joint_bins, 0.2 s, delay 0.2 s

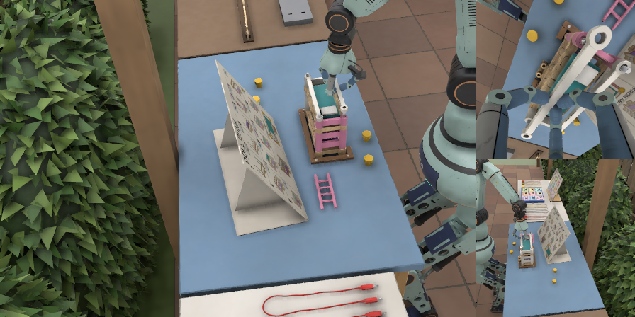R joints 26 -5 132 3 39 -28, 276 -150 172, 4 -7 -100, 100 0 4, 10, tips 0 -18 132, 8 6 131, -10 6 131. Torso joints 196. Base. Camera 548 1048 1164, 1 -70 -71, -99 8 -10

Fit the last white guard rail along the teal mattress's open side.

128 130 129 128 124 128 0 128 128 128 128 128 128 128 128 128 128 128 128 128
